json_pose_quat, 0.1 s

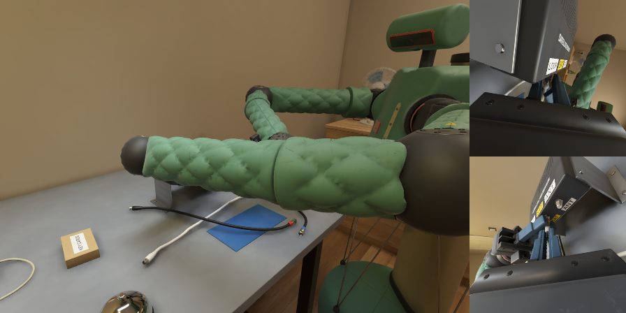R 730 321 127, 95 -9 -31, -31 -52 -80, 6. L 762 311 123, -37 -84 -40, -25 -32 91, 19. Camera 581 975 383, 11 -94 -32, -99 -12 2
{"right": {"position": [0.730, 0.321, 0.127], "rotation": [0.255, -0.693, 0.418, -0.529], "gripper": 0.006}, "left": {"position": [0.762, 0.311, 0.123], "rotation": [0.542, 0.808, -0.212, -0.087], "gripper": 0.019}}

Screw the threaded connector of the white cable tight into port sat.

{"right": {"position": [0.731, 0.321, 0.126], "rotation": [0.255, -0.692, 0.419, -0.531], "gripper": 0.000}, "left": {"position": [0.762, 0.312, 0.121], "rotation": [0.641, 0.736, -0.176, -0.128]}}
